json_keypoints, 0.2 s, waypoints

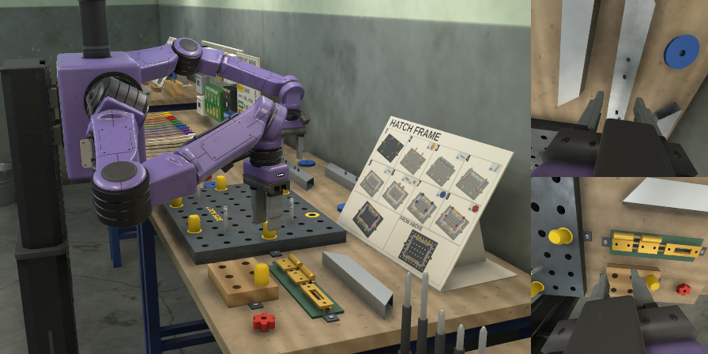R 339 -369 938, 1 0 -100, 31 -95 0, 40. L 636 331 883, 0 0 -100, 100 2 0, 55. Base. Camera -29 -1551 1384, 28 92 -27, 95 -30 -1
{"right": {"points": [337.8, -369.9, 1058.2, 329.2, -340.8, 938.3, 348.1, -397.9, 938.1]}, "left": {"points": [636.2, 330.7, 1002.6, 673.6, 331.6, 882.5, 598.5, 329.8, 882.6]}, "base": [0.0, 0.0, 0.000]}

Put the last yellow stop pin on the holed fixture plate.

{"right": {"points": [311.1, -434.2, 1057.1, 307.2, -404.4, 937.1, 314.8, -464.1, 937.1]}, "left": {"points": [636.3, 330.6, 998.4, 673.7, 331.5, 878.4, 598.6, 329.8, 878.5]}, "base": [-0.2, 0.0, 0.000]}
